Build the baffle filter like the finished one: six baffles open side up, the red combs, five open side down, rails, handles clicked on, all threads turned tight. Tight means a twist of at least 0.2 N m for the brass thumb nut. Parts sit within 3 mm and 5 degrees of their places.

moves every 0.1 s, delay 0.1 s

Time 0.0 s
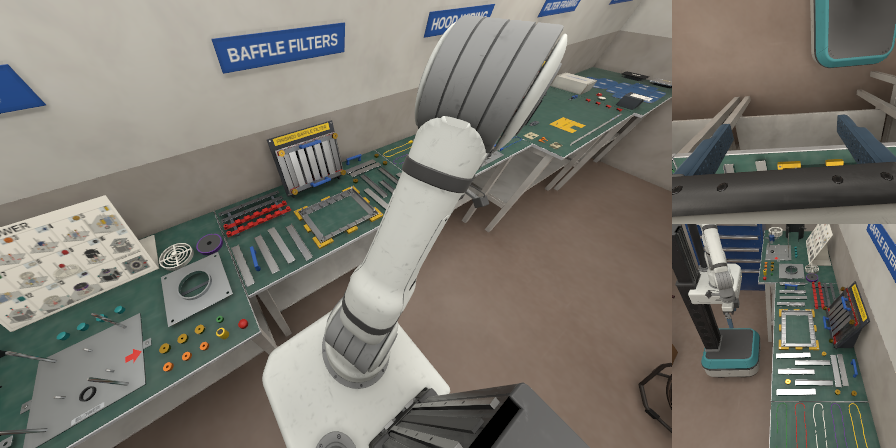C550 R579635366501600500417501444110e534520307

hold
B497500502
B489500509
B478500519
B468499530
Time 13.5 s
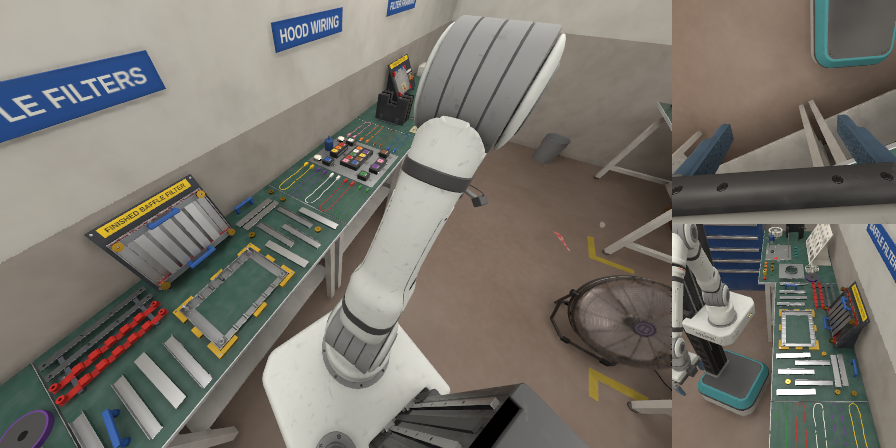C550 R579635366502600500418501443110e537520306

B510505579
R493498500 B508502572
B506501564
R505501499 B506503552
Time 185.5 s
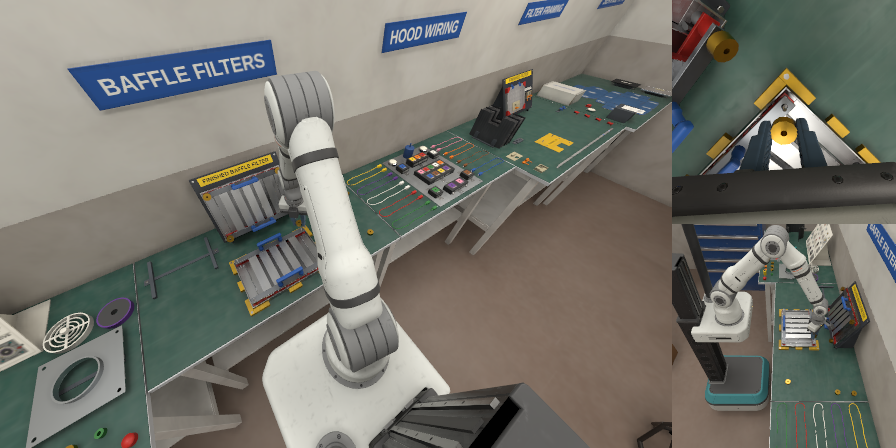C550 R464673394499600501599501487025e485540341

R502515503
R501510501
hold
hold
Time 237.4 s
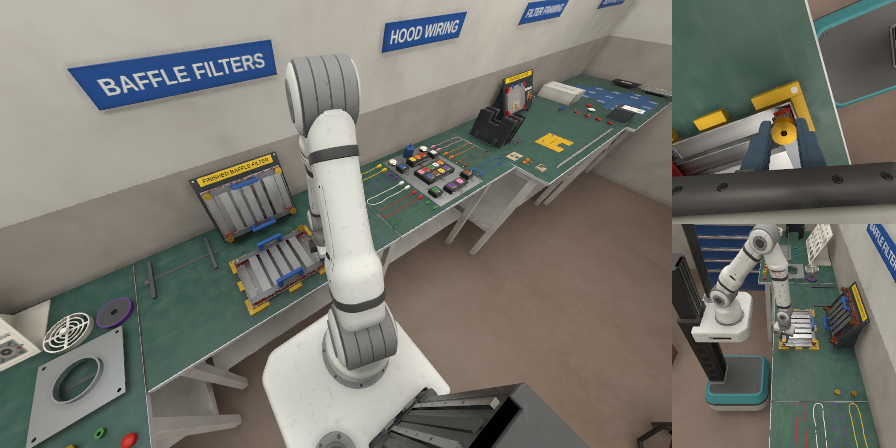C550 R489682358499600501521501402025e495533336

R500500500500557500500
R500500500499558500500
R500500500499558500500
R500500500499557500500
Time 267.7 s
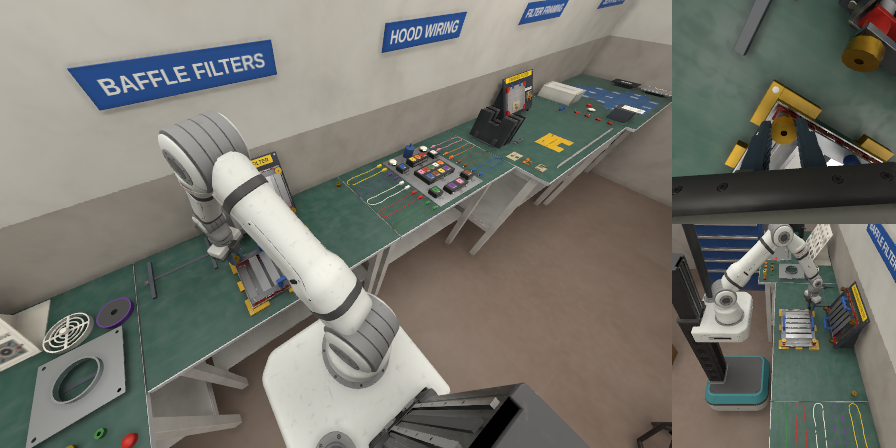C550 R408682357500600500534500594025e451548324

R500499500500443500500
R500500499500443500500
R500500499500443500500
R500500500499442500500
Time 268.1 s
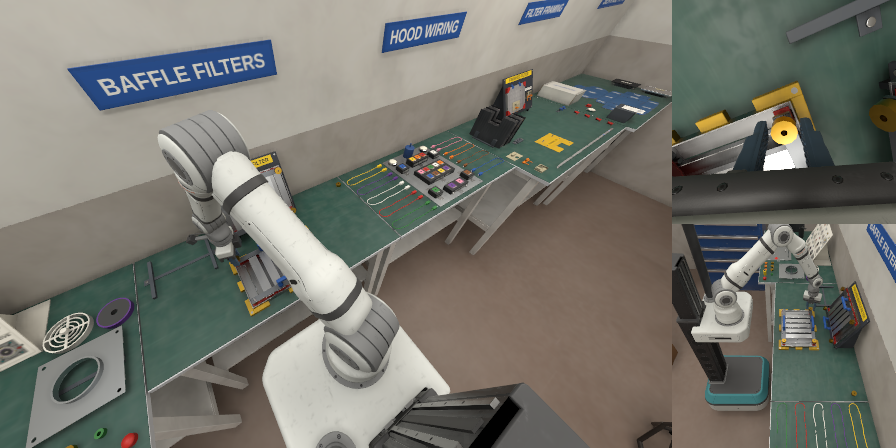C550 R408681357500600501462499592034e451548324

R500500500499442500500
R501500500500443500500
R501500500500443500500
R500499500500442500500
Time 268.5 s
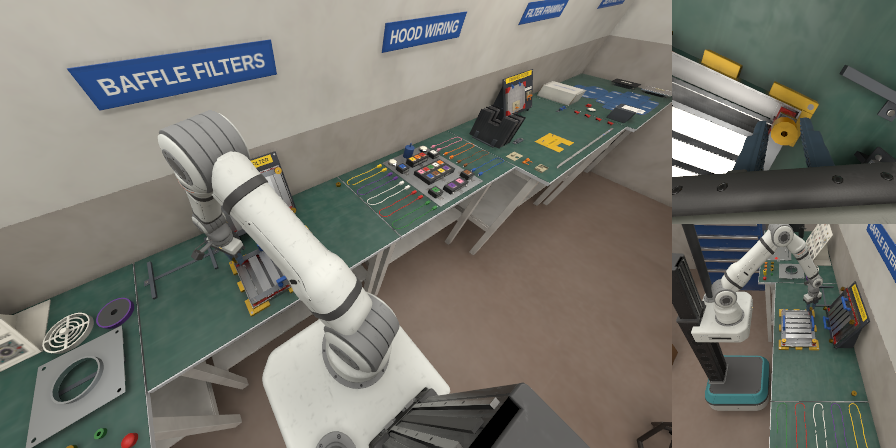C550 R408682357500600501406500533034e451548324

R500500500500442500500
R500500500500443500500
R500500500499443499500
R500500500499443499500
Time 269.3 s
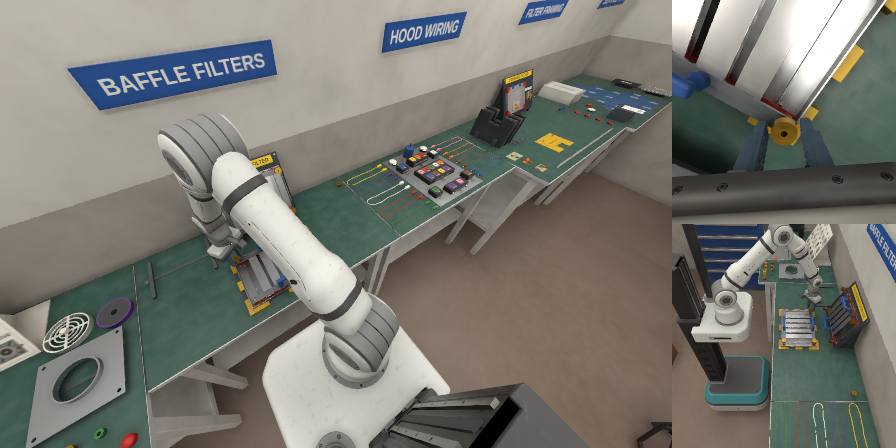C550 R408682358500600501467501406034e451548324

R500500500499443500500
R501500500499443500500
R500500500500442500500
R500500499500442500500
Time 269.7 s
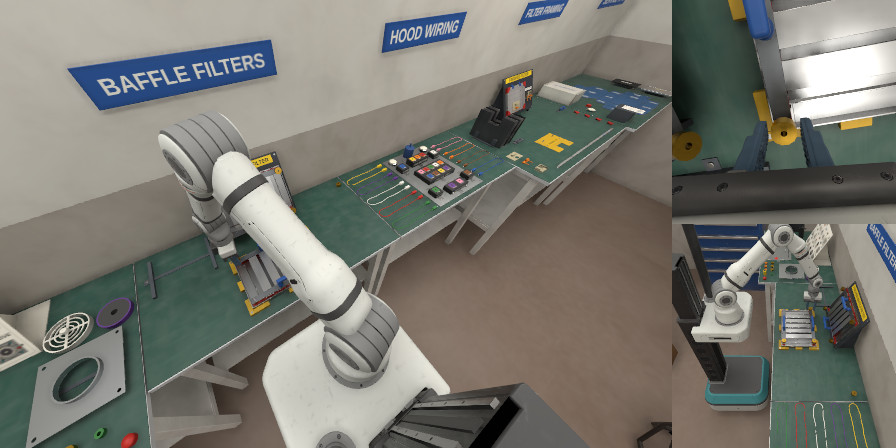C550 R408681358500600500557500418034e451548324

R500499499500443500500
R500499500500443500500
R500500500500443500500
R500500500500444500500
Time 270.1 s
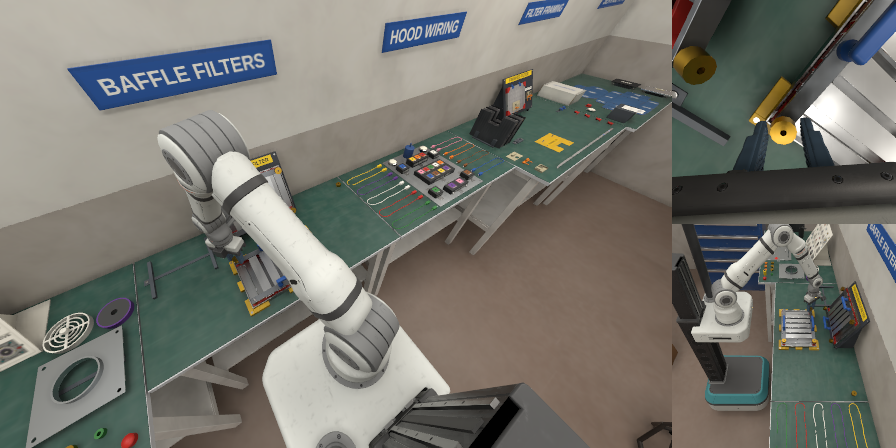C550 R408681357500600501599500487034e451548324

R500500500499451500500
R500500500499465500487
R501500500500501500500
R500500500501536500500
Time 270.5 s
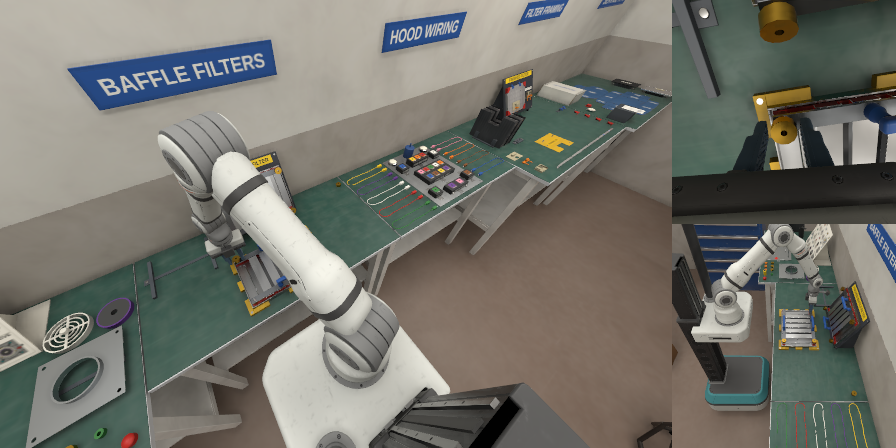C550 R408682357501600500585499553034e451548324

R500499500501554500500
R500499500500557500500
R500499500500557500500
R501499500501558500500
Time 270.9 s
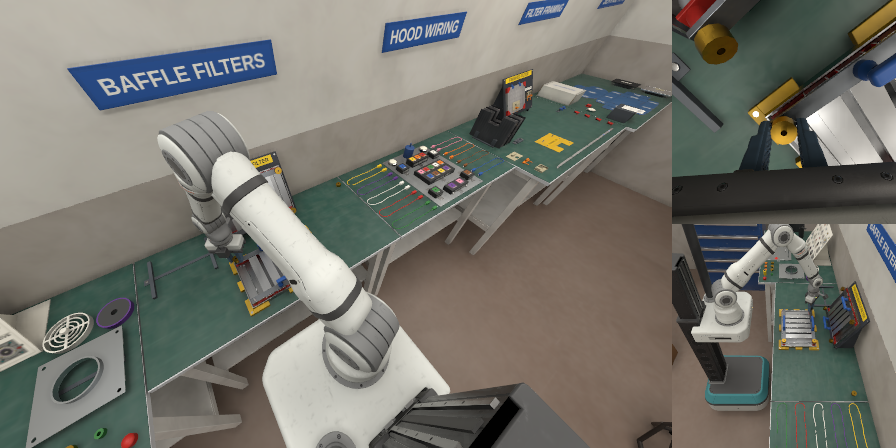C550 R408682357500600500600500491026e451548324

R501499500501558500500
R501499500500557500500
R501499500500557500500
R501499500501558500500
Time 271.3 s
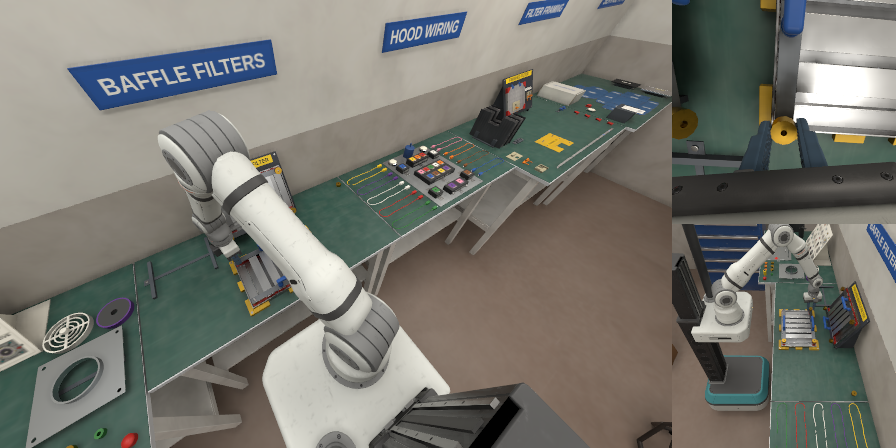C550 R408682357500600500560500420026e451548324

R501499500501558500500
R501499500500557500500
R501499499500557500500
R501499499500558499500
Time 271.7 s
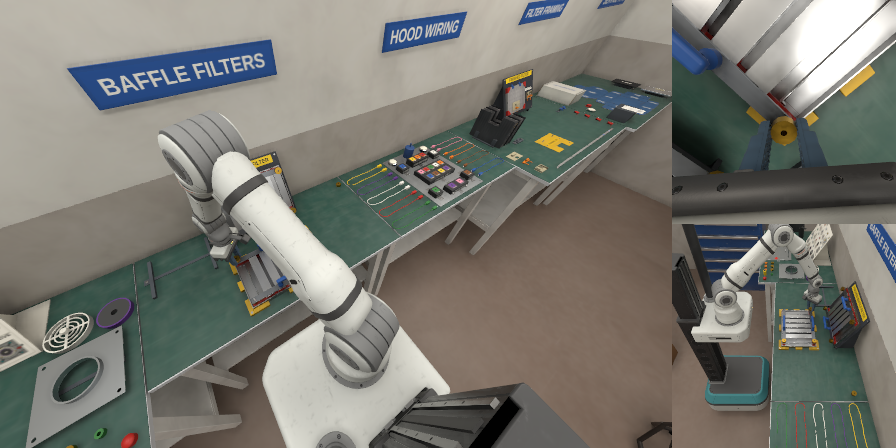C550 R407682358500600501481501402026e451548324

R501499499500558499500
R501500499500557500500
R501500499501557500500
R501500499500558500500
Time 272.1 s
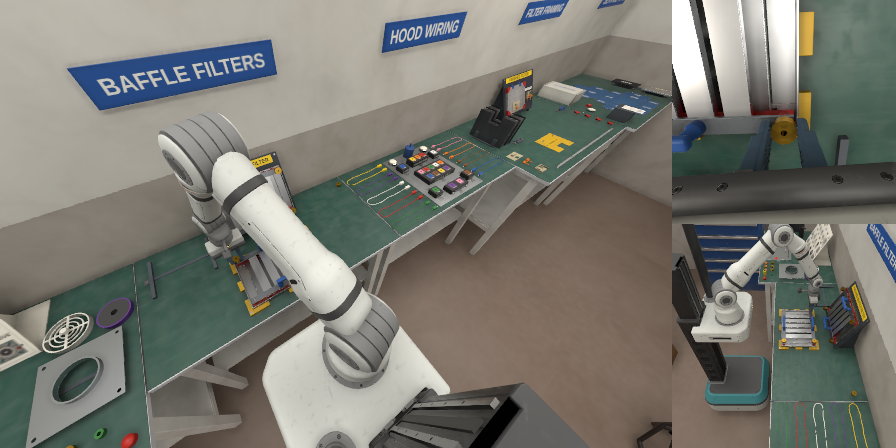C550 R407682358500600501414500448026e451548324

R501500499500558500500
R501499499500557500500
R500500499500557500500
R500500499500558500500
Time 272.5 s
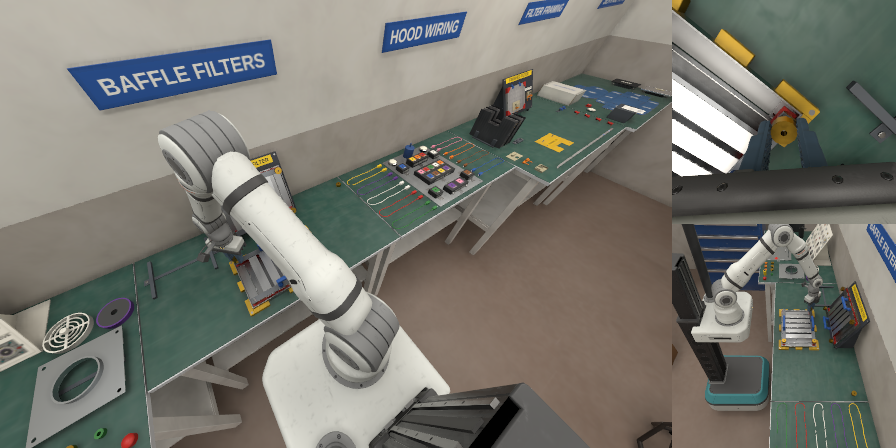C550 R408682358500600501404500529026e451548324

R500499499500558500500
R500499499500557500500
R500499499501557500500
R500499499501556500500
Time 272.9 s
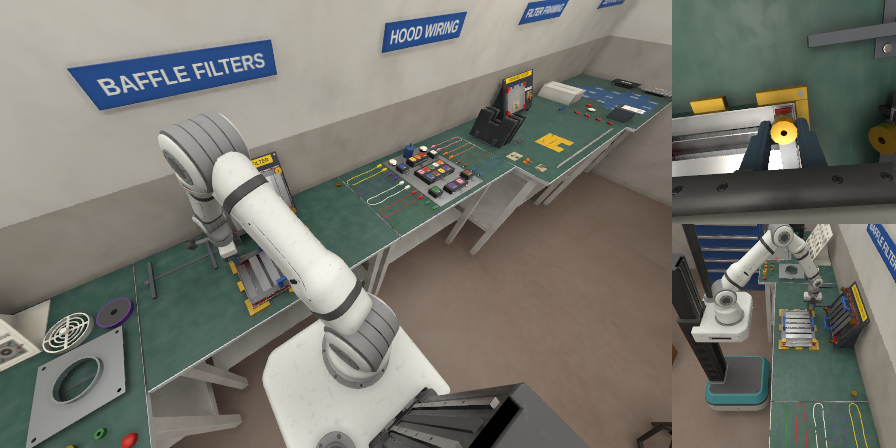C550 R408682358500600500458500591026e451548324

R500500499500550500500
R500500500500541500500
R500500500500524500500
R500500500500509500500
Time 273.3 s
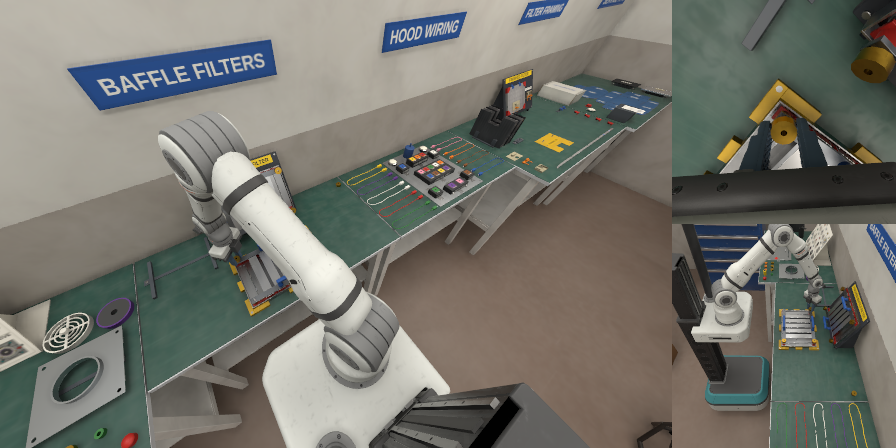C550 R408682358500600501528499596026e451548324

hold
hold
R500500500500476500510
R500500500500453500508
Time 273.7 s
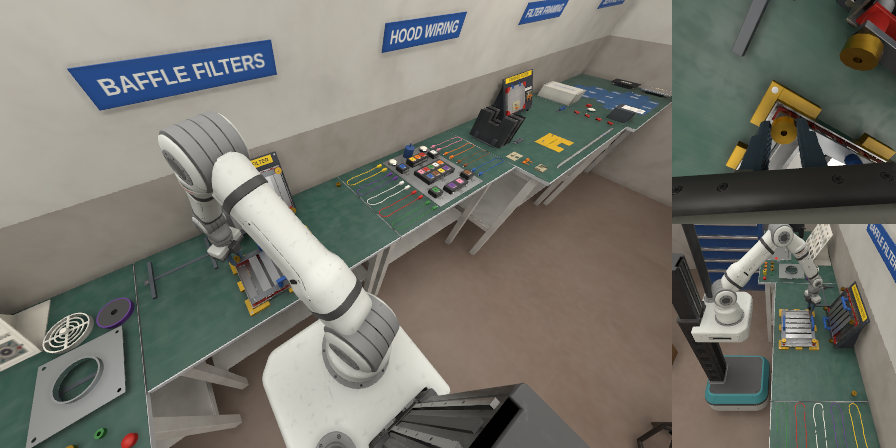C550 R408682358500600501536499593026e451548324

R500500500500443500500
R500500500500443500500
R500499500499443500500
R500499500499443500500
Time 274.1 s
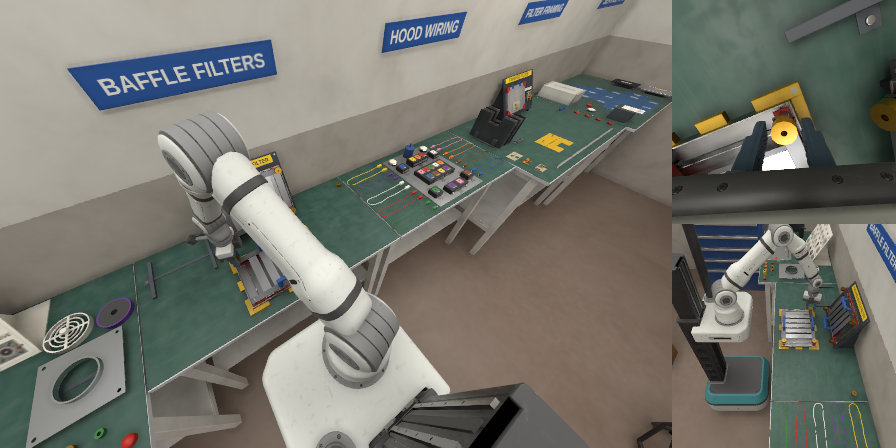C550 R408682358500600501463499593036e451548324

R500500500500442500500
R500500499500442500500
R500499499500443500500
R500499500499443500500
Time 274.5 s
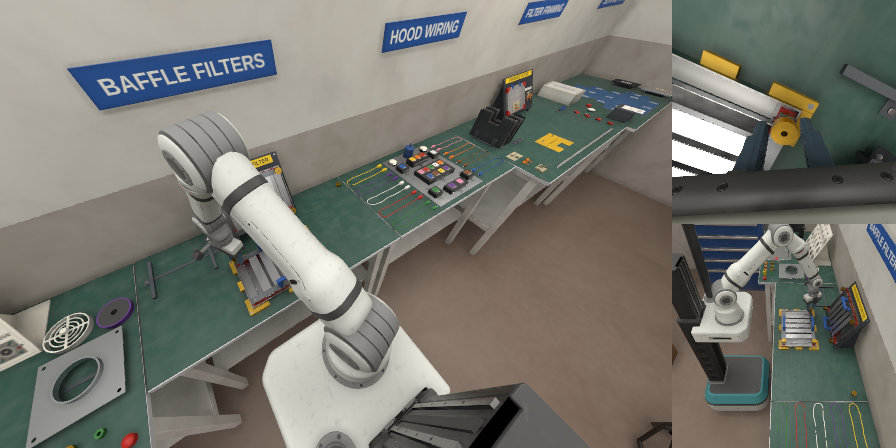C550 R408682357500600501406500534034e451548324

R500500500499443500500
R500500500500443500500
R500500500500442500500
R500500500500442500500
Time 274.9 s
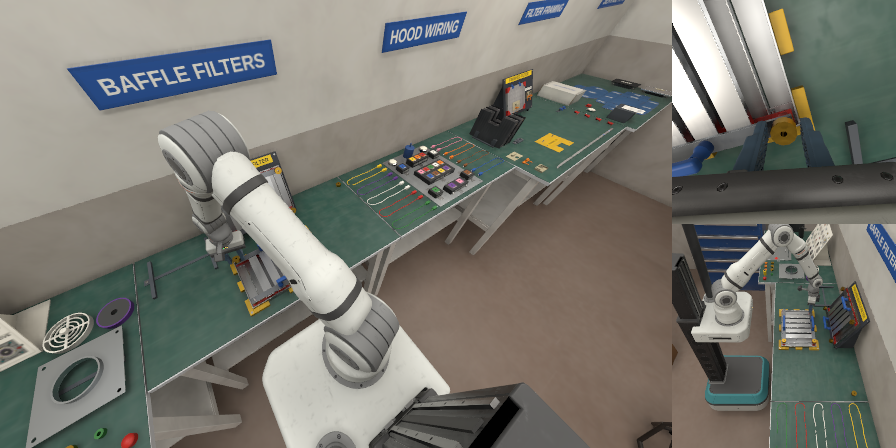C550 R408682357500600501411500454034e451548324

R501500500500443500500
R501500500500443500500
R500499500500442500500
R500500500500442500500
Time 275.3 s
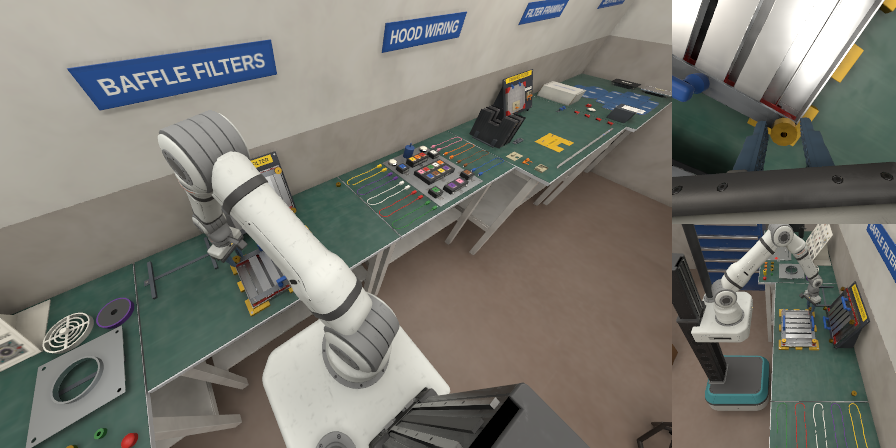C550 R408682357500600501475501403034e451548324

R500500500500443499500
R500500500500443499500
R500499500499443500500
R500500500499442500500
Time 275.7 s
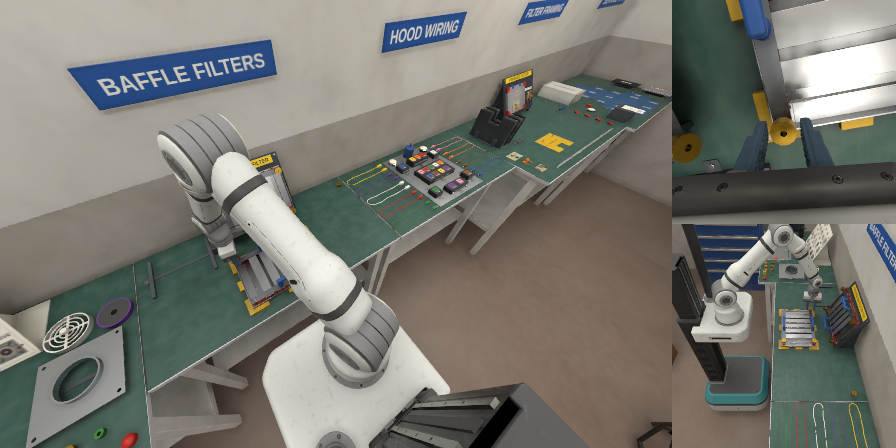C550 R408682358500600501546501411034e451548324

R500500500500442500500
R500500499500443500500
R500499500499443500500
R500499500499444500500
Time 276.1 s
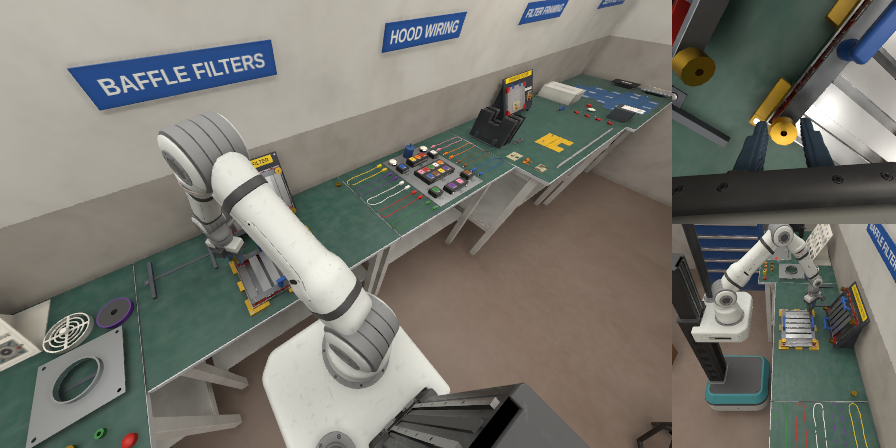C550 R408682357500600501599500486034e451548324

R500500500500450500500
R500500500500463500487
R500500500500499500500
R501500500500535500500
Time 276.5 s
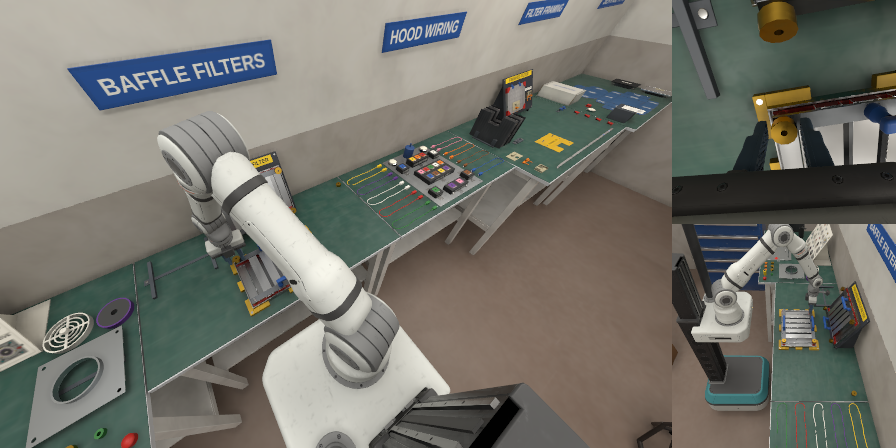C550 R408682358501600501585499553034e451548324

R501500500500554500500
R500500500501557500500
R500500500501557500500
R500500500501558500500
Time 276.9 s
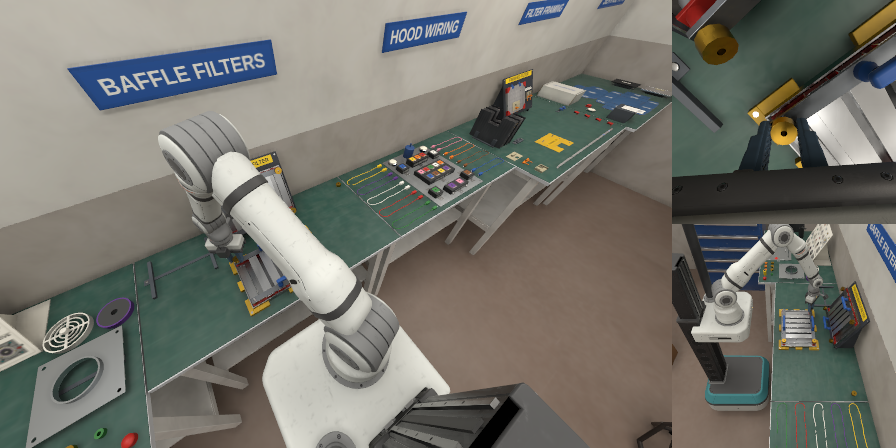C550 R408682358501600501600500492026e451548324

R501500500500558500500
R501500500500557500500
R501500500501557500500
R501500500501558500500
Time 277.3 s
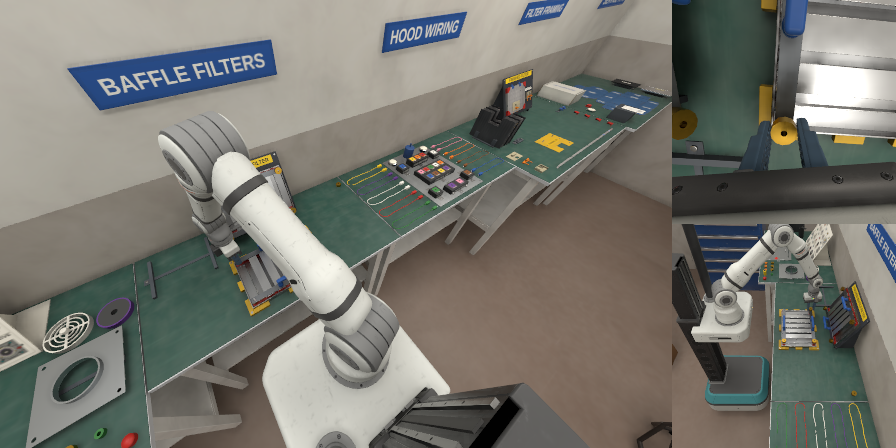C550 R408682358500600500569500427026e451548324

R501500500501558500500
R501500500500557500500
R501500500500557500500
R501500500501558500500
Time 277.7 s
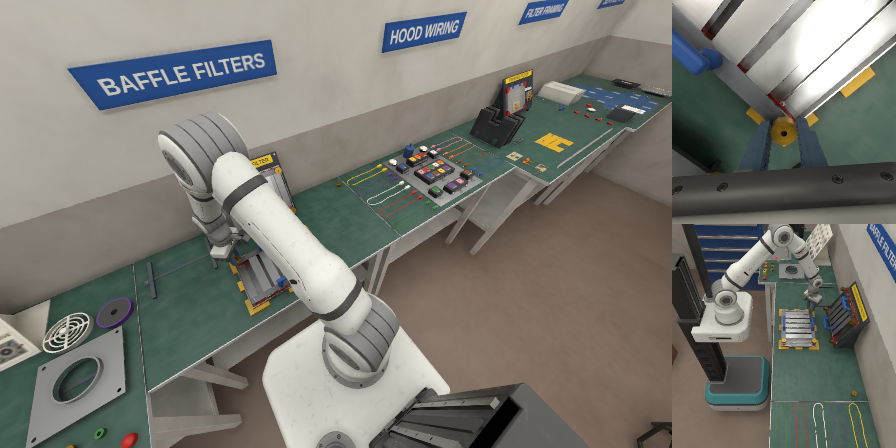C550 R408682358500600500482501402026e451548324

R501500500501558500500
R501500500500557500500
R501500499500557500500
R501500499500558500500
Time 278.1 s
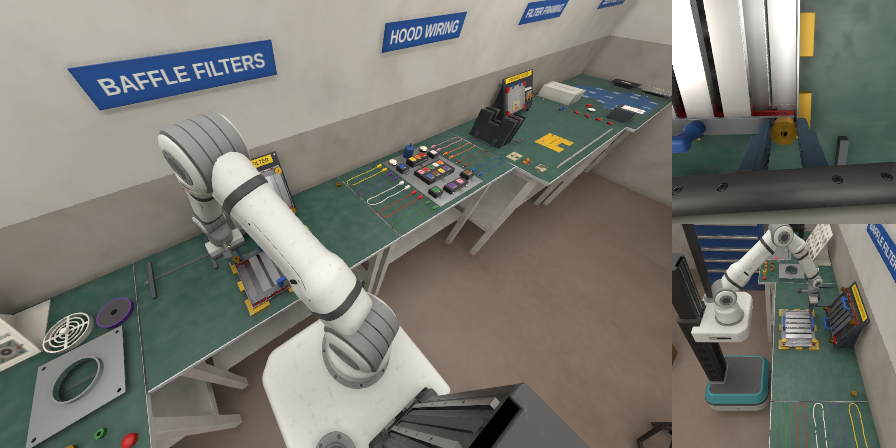C550 R408682358500600501415500448026e451548324

R501500499500558499500
R501500499500557499500
R501500500500557500500
R500500500501558500500
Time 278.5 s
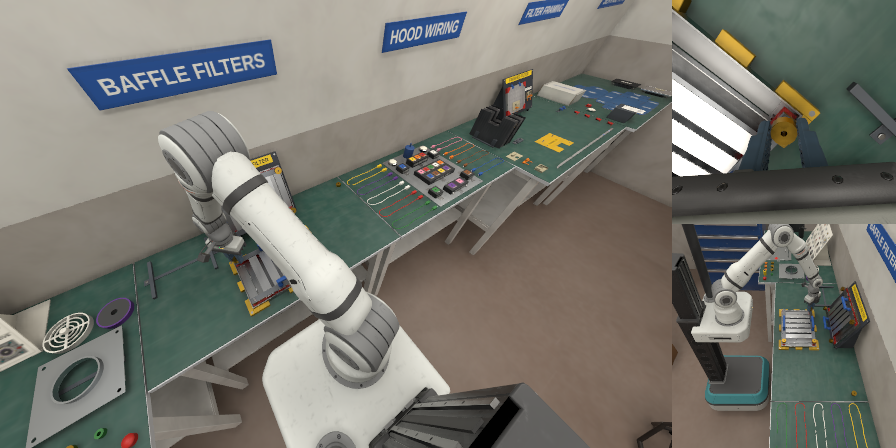C550 R408682358500600500404500528026e451548324

R500500500501558499500
R500500500500557500500
R500500499500557500500
R500500500500556500500
